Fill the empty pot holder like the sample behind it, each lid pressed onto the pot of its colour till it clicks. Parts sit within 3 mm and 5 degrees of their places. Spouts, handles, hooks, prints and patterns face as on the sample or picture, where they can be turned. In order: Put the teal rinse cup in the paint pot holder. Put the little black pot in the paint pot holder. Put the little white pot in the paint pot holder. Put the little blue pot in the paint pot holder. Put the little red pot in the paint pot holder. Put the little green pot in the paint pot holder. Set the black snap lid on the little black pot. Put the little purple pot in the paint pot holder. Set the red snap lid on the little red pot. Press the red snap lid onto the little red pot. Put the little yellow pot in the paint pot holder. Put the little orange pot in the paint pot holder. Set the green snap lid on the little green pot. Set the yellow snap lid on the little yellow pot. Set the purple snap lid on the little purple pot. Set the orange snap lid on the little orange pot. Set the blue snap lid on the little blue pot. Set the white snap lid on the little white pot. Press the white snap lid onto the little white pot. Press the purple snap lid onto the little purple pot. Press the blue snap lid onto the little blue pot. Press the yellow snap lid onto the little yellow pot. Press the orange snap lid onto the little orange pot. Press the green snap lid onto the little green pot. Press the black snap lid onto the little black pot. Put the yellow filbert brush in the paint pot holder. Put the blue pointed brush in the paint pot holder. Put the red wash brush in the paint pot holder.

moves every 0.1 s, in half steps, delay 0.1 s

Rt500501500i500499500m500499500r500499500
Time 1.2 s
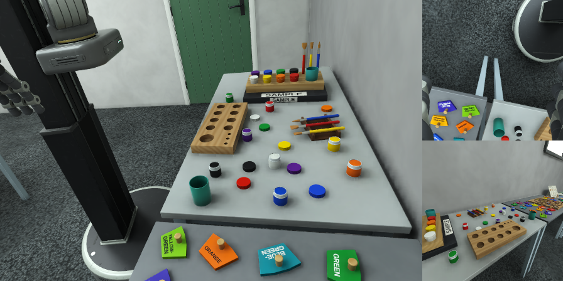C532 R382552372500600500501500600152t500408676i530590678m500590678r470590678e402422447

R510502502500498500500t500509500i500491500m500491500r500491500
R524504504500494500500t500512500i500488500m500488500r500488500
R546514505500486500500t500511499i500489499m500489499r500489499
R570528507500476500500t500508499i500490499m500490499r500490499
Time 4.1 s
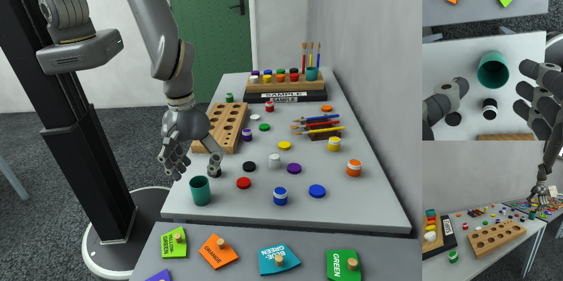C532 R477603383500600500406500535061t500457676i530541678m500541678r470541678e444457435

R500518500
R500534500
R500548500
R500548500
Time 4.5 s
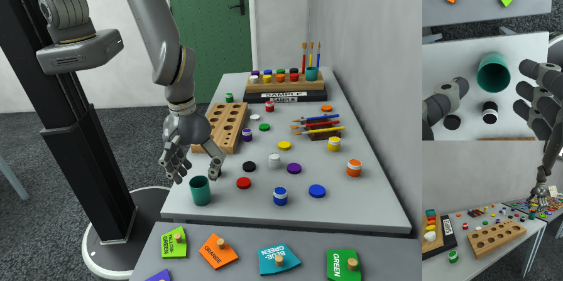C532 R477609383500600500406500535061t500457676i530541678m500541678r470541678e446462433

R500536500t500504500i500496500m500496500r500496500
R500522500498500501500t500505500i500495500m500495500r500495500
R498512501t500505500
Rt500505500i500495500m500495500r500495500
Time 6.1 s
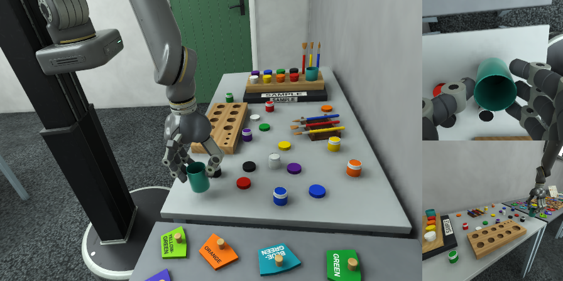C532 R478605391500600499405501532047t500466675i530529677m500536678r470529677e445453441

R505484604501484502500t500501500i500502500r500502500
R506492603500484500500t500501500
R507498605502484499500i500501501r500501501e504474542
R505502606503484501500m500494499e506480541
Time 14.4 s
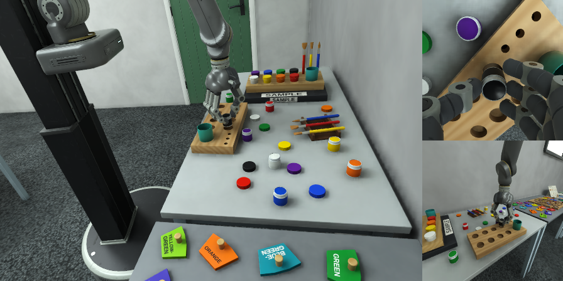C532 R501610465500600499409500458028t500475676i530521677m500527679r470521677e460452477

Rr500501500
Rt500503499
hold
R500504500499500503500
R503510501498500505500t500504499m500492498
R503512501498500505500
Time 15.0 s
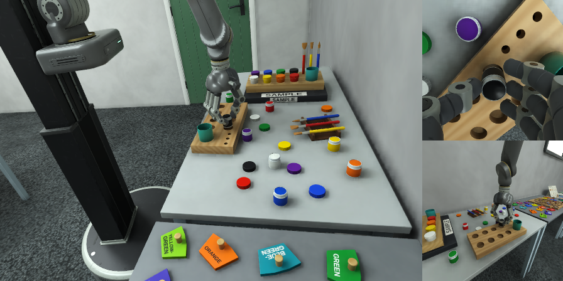C532 R501611465499600499409499458029t500475676i530522677m500527678r470522677e461453478

R500514500t500505499
R499520498
R500524500t500504499m500494499
R500516500t500501500m500498500
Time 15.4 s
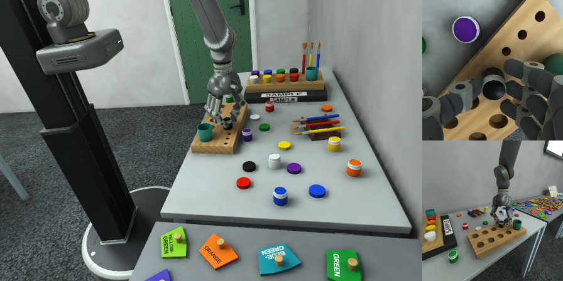C532 R501615464497600499409497458029t500475676i530522677m500527678r470522677e464457478

R500506500t500499500i500501500m500501500r500501500
R500500500t500497500i500503500m500502500r500502500
Rt500496500i500504500m500503500r500504500
Rt500495500i500505500m500504500r500505500
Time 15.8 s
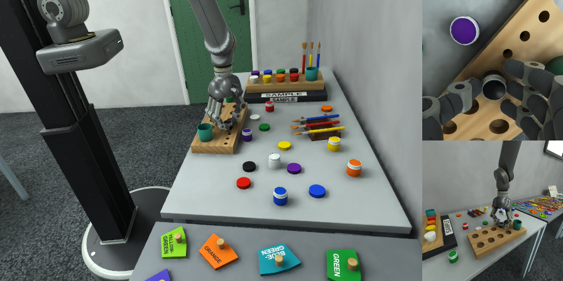C532 R501616464497600499409497458032t500473676i530523677m500529679r470523677e464457478

Rt500495499i500505500m500503499r500505500
Rt500496500i500504501m500501500r500504501
Rt500498500i500503501m500499500
Rm500499500
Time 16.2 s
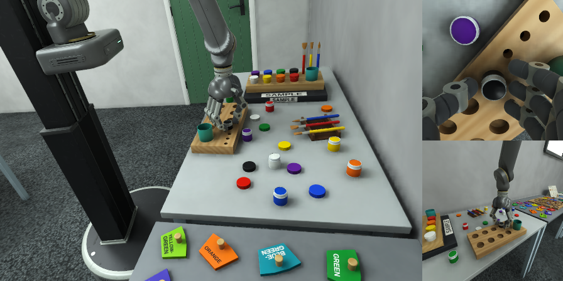C532 R501616464497600499409497458040t500468676i530529678m500531679r470529678e464457478

R500498500r500501500
R500486500i500501500
R501472497t500498500i500502500m500501500r500502500
R509470482i500502500r500502500e486480484
R521476464500498500500e491492471
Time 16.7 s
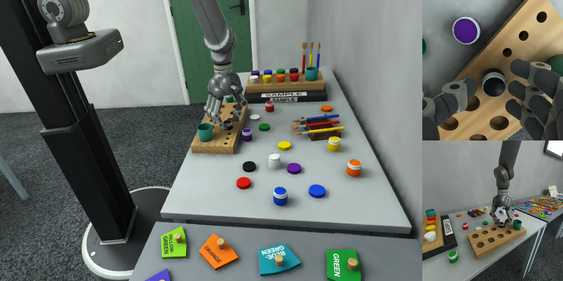C532 R501612464497600498409497458041t500467676i530531678m500531679r470531678e462454477

R535486442502498499500e497508461
R545496426502496499500e502520453
R550502417
R550502414501496497500
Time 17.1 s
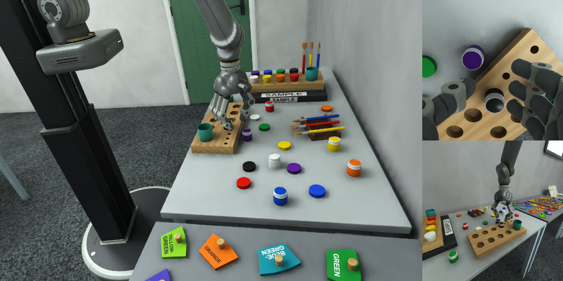C532 R510610450498600499410498456042t500466676i530532678m500531679r470532678e462458468

R550502417501496497500
R550502417499496498500
R550502417499496498500
R550504417501496497500
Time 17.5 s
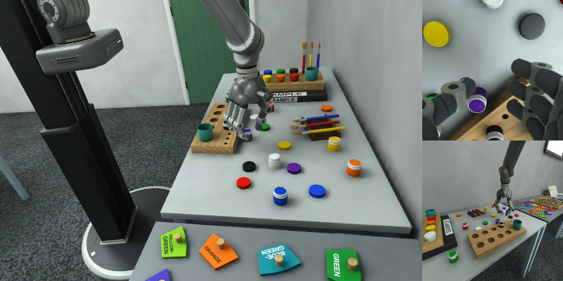C532 R521610432498600499411498454042t500466676i530532678m500531679r470532678e464467458

R547504421501496497500
R541506428
R531510448499498498500
R519512469e501532478
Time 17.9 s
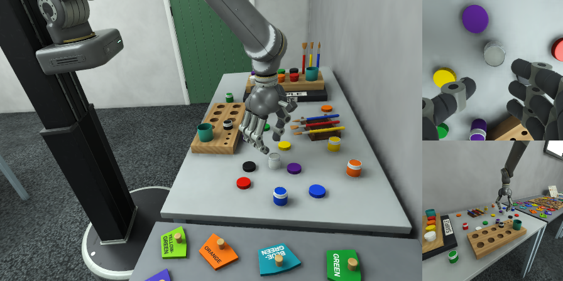C532 R531611415499600500413499451042t500466676i530532678m500531679r470532678e466479450

R509508487
hold
hold
hold
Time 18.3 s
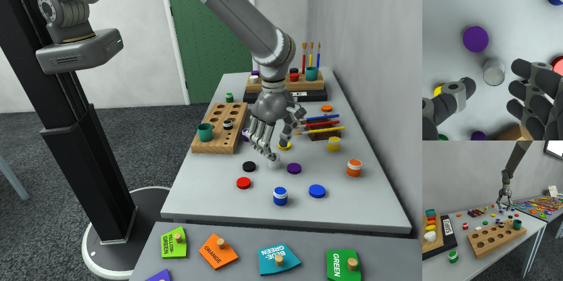C532 R533613412499600500413500451042t500466676i530532678m500531679r470532678e465481448

R499514498
R500528496
R501534497
R500532500t500505500i500495500m500495500r500496500
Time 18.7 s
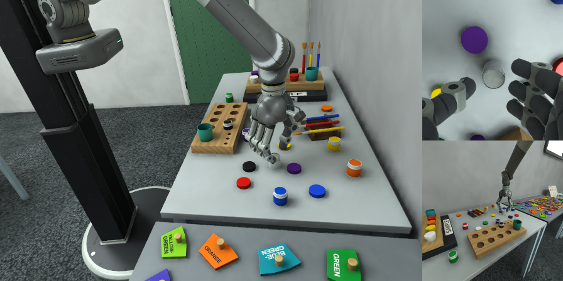C532 R533617412499600500413500451042t500466676i530532678m500531679r470532678e466486448

R498522501m500494500r500495500
R500510500t500505500i500495500m500494500r500495500
R500504500t500505500i500495500m500495500r500495500
Rt500501500i500499500m500498500r500499500
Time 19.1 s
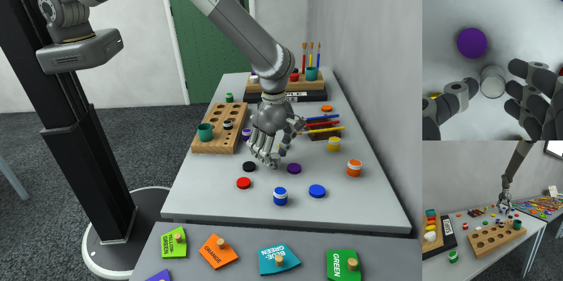C532 R533621412500600500413500451032t500471676i530527678m500526679r470527678e467488448

R500500500t500503499i500499499m500498499r500499499
Rt500506498i500498499m500496498r500498499
Rt500507498i500497499m500495498
hold
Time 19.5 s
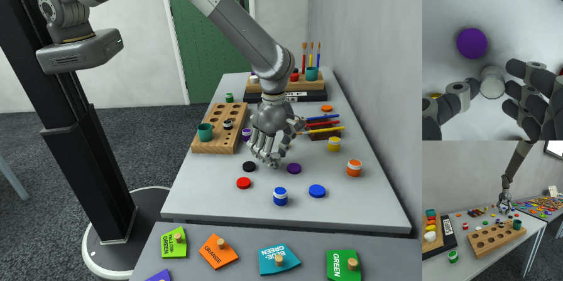C532 R533621412500600500413500451029t500473675i530524677m500526678r470524677e467488448

R500496500t500506499i500498500m500494499r500498500
R499482503i500498500m500493499
R497464508t500506498m500492498r500498500
R488450530i500498500m500491498r500498500
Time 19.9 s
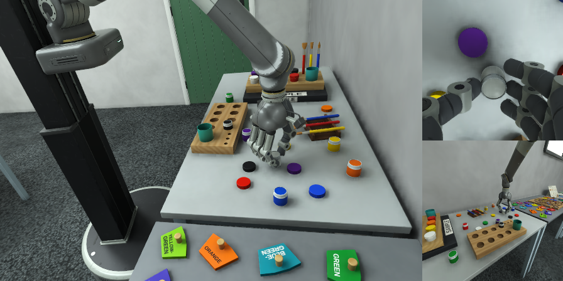C532 R532617412500600500413500451029t500474675i530521677m500526679r470523677e466484448

R480446556
R472456582500498500500
R465470596
R463482599e489440547
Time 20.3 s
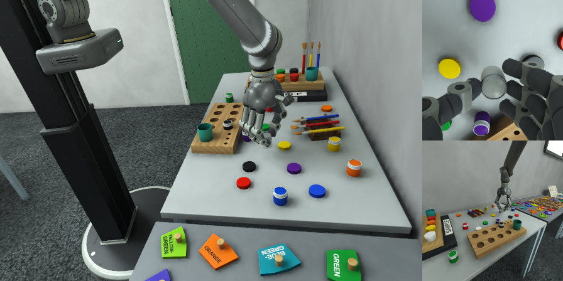C532 R526608429501600500413500450028t500474675i530520677m500526679r470521677e464467458

R463488601
R462494602
R462496602
R463498601
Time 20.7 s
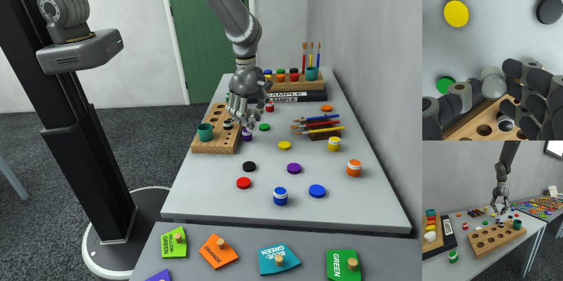C532 R518606451501600500413500450028t500474675i530520677m500526679r470521677e462457470

R463500601t500505499m500490497
R462502602e494478554
R464502603e494480554
R464504603
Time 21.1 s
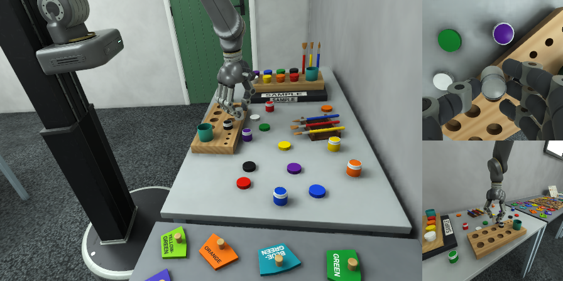C532 R509606474500600500413500450028t500474675i530520677m500526679r470521677e461451483

R463504601
R462504602t500505499m500491498
R463504601
R465506596m500492498
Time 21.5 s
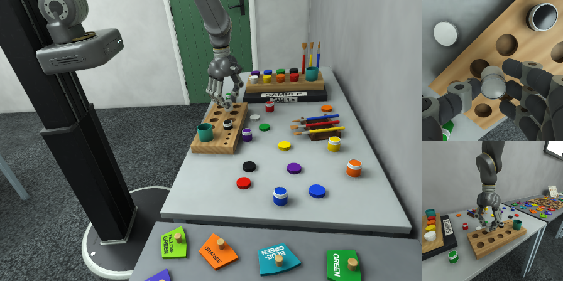C532 R501607497500600500413500450028t500474676i530520677m500526679r470521677e459449498

R466508589t500505499i500501500m500493498
R475510565t500504499r500501500
R485512538
R494510516t500503499
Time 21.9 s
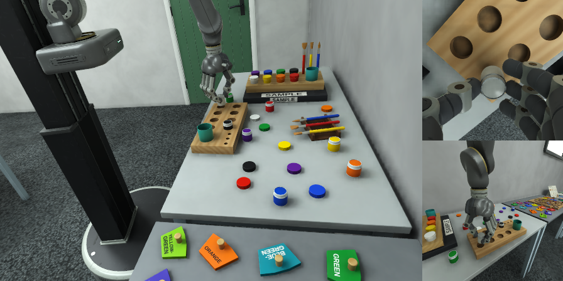C532 R495610512500600500413500450029t500474676i530521677m500526679r470522677e457449509

hold
hold
R500498500t500504499
Rt500505499m500492498
hold
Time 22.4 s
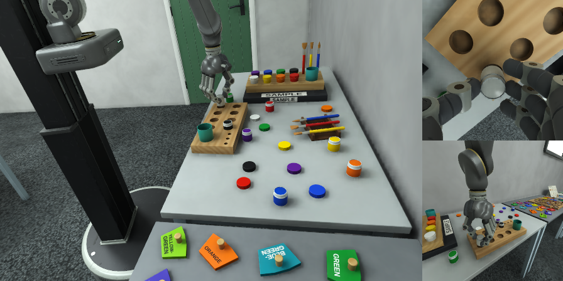C532 R495610512500600500413500450029t500473676i530521677m500525679r470522677e457450510

R498502501498500501500
R497506504491500500500
R498510505491500500500m500493498
R500512504t500504499
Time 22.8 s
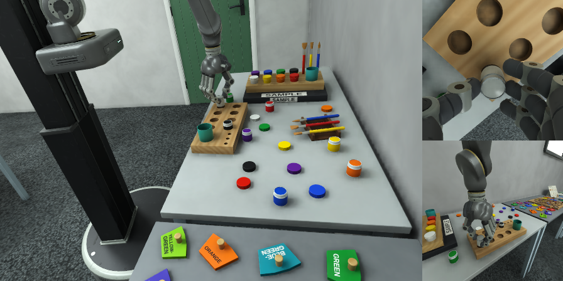C532 R495611513500600496413498450029t500473676i530521677m500525679r470522677e457451515

R500516500
R501522497m500494498
R500520500t500502499m500497499e512516497
R498512501t500501500m500499500e507510497
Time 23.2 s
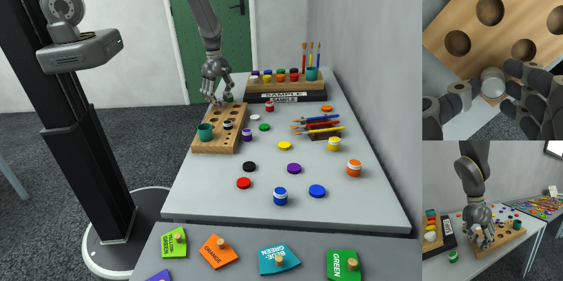C532 R495616513500600495413497450029t500473676i530521677m500526679r470522677e459454515

R500504500t500498500i500502500m500501500r500502500e502502499
Rt500497500i500503500m500503500r500503500
Rt500496500i500505500m500504500r500505500
Rt500495499i500507500m500505499r500506500
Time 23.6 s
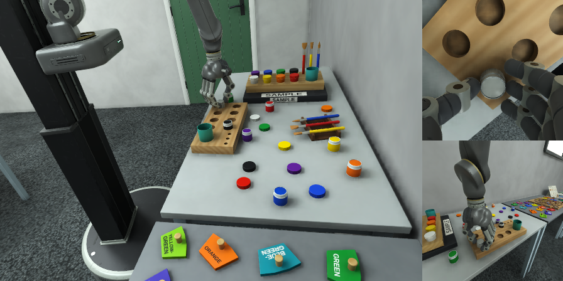C532 R495616513500600496413498450035t500471676i530524677m500529679r470525677e459455515

Rm500503499
Rt500498500i500504501r500503501
Rm500499500r500502501
Rm500499500
R500490500i500501500
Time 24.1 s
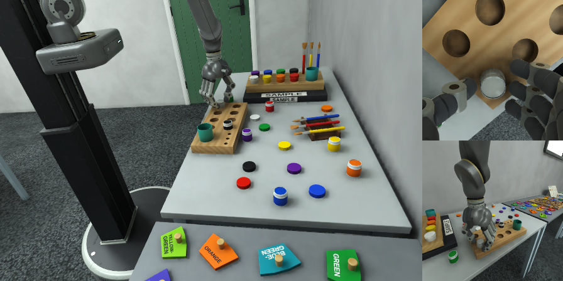C532 R495616513500600496413498450040t500467676i530530678m500531678r470530678e459455515

R499474498
R503464483t500499500i500502500m500502500r500502500
R510466456
R519474427m500501500
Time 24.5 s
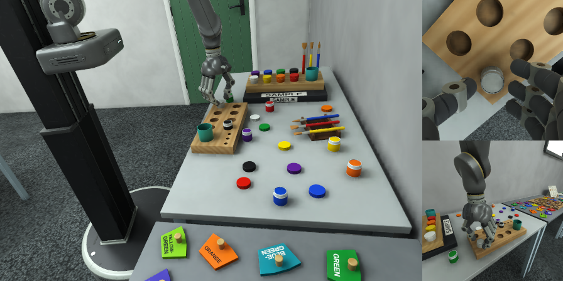C532 R496610510500600495413498450041t500467676i530531678m500531678r470531678e457450512

R523484408t500499500e508490428
R525490398
R523496394
R524498396502500499500
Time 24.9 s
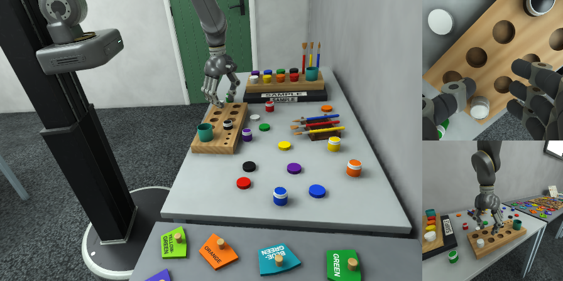C532 R501607490500600496413498450043t500466676i530532678m500532678r470532678e459449496

R524500396
R524500396
R526502395e505516425
R526502395500502500500
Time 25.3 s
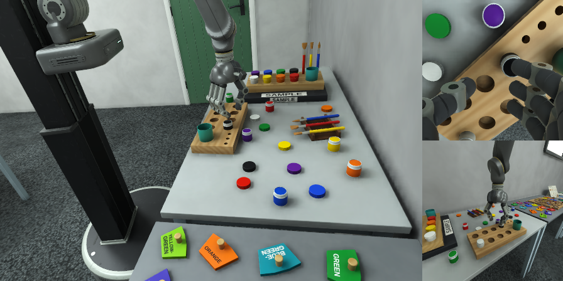C532 R506607466500600497413498450043t500466676i530532678m500532678r470532678e461452479

R524504396502502499500
R524504396502500499500
R524504396
R526504395
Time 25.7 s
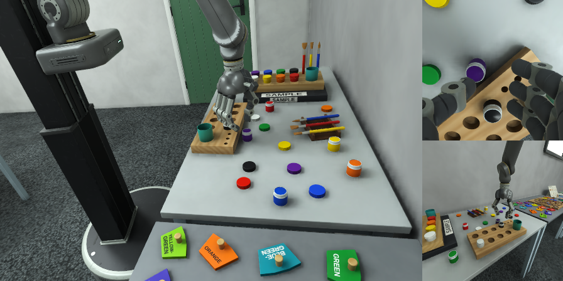C532 R512608443500600498413499451043t500466676i530532678m500532678r470532678e461458464

R525504398
R525504398502500499500e494540436
R524506396e494546435
R523506394e495548443
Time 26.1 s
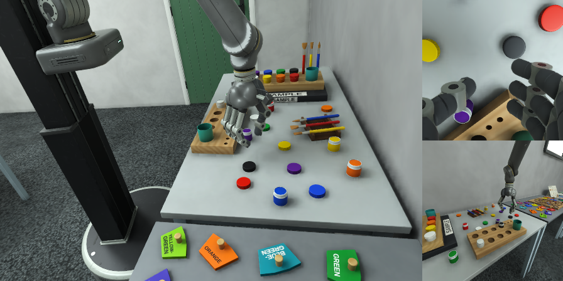C532 R518609420500600499413499451043t500466676i530532678m500532678r470532678e460467450

R526506395e497556446
R527506397
R525508398
R522506401502500499500
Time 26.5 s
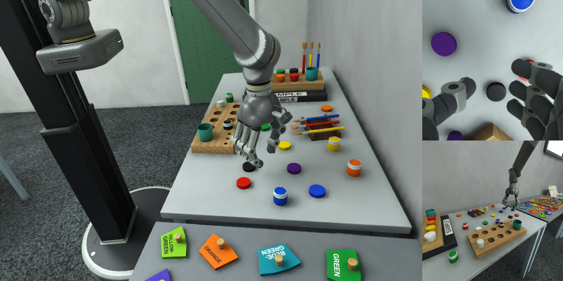C532 R523610397499600499413499451043t500466676i530532678m500532678r470532678e460481439

R520508411
R519508423
R517508441
R512508459
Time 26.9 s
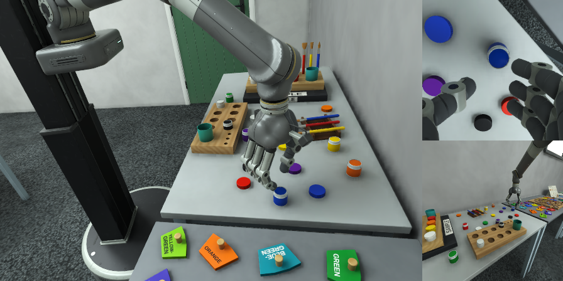C532 R528612378499600501413500451043t500466676i530532678m500532678r470532678e459500432

R506504480
R504500494
R502498499
hold
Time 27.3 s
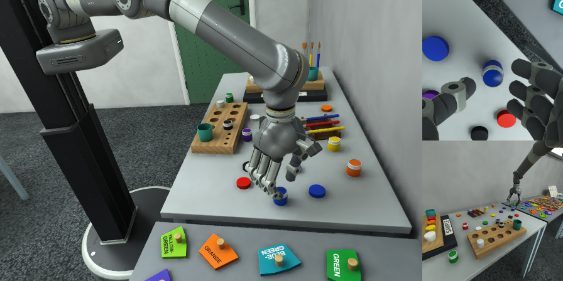C532 R529613374500600500413500451043t500466676i530532678m500532678r470532678e458505431

R500502500
R501514502
R501528502
R500534500
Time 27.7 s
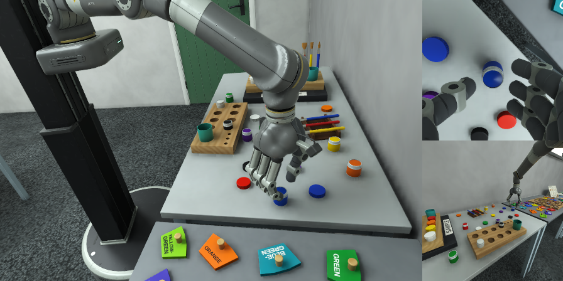C532 R529615374500600500413500451043t500466676i530532678m500532678r470532678e458508431

R500532500t500505500i500495500m500494500r500495500
R500522500
R502510499t500505500i500495500m500494500r500495500
Rt500505500i500495500m500495500r500495500
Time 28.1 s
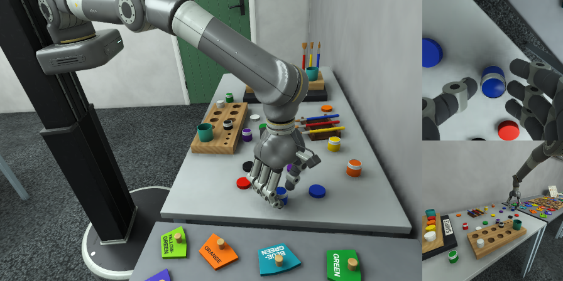C532 R529621374500600500413500451034t500470676i530528678m500527678r470528678e458514431

R500502500t500502500i500499500m500499500r500499500
Rt500505498i500498499m500498499r500498499
Rt500507498i500498499m500496499r500498499
R500500500t500507498r500497499
